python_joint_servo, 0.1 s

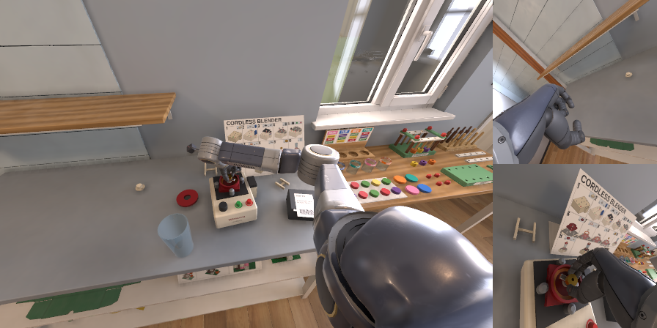R joints 37 80 -88 79 43 -95 97, 594 -275 149, 1 0 -100, 55 -84 1, 17, tips 13 30 124, 25 61 126, 7 62 125, -10 42 56, -22 42 51. L joints 69 66 -47 121 50 -91 29, 482 319 333, 33 3 -94, -94 -8 -34, 15, tips 17 -25 106, 17 -68 108, 6 -44 74, -10 -40 66, -21 -39 59. Torso joints 603. Base. Head -33 39. Camera 106 -46 655, 65 -42 -64, -54 -84 0
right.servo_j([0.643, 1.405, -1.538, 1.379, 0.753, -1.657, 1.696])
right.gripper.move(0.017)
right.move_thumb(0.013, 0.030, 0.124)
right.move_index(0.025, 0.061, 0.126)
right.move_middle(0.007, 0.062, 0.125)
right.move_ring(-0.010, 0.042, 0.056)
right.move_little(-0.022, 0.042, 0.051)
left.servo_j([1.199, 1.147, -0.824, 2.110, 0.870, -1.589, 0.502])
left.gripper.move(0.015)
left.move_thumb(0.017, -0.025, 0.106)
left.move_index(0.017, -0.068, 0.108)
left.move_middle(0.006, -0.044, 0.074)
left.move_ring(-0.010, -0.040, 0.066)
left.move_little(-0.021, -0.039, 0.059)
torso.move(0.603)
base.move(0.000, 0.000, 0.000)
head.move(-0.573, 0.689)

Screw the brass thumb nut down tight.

right.servo_j([0.621, 1.404, -1.527, 1.349, 0.762, -1.690, 1.719])
right.gripper.move(0.002)
right.move_thumb(0.019, 0.048, 0.118)
right.move_index(0.022, 0.052, 0.123)
right.move_middle(0.006, 0.052, 0.121)
right.move_ring(-0.010, 0.044, 0.055)
right.move_little(-0.021, 0.041, 0.051)
left.servo_j([1.200, 1.146, -0.823, 2.111, 0.871, -1.589, 0.501])
left.move_index(0.017, -0.068, 0.107)
left.move_little(-0.021, -0.039, 0.058)
